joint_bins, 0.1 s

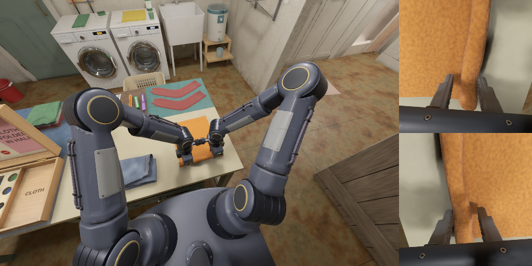R joints 22 41 26 126 -71 39 -26, 356 -190 848, 0 0 -100, 100 1 0, 36. L joints -27 58 12 108 -47 38 -12, 356 -44 848, 0 0 -100, -100 0 0, 36. Torso joints 554. Base. Head -16 56. Camera 41 -21 1556, 54 -16 -83, -28 -96 0

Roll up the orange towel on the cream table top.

128 128 129 126 130 129 126 84 129 128 128 127 128 129 127 83 128 128 128 128 128 128
